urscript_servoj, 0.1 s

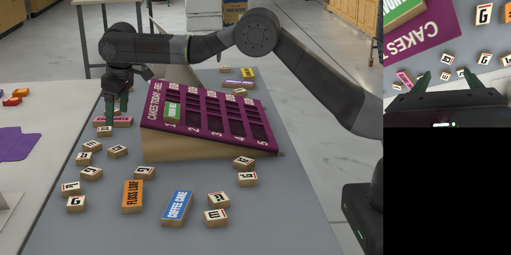R joints 12 61 27 -5 82 5, 781 -240 932, 16 -12 -98, 30 95 -6, 82. Torso joints 346. Base. Camera 547 1097 1424, 2 -93 -38, -100 0 -5
servoj([0.2121, 1.0580, 0.4668, -0.0808, 1.4296, 0.0890])
rq_move(65)
set_torso([0.346])
set_base([0.000, 0.000, 0.0000])

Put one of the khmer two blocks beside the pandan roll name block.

servoj([0.2013, 1.1218, 0.4487, -0.1044, 1.3969, 0.4409])
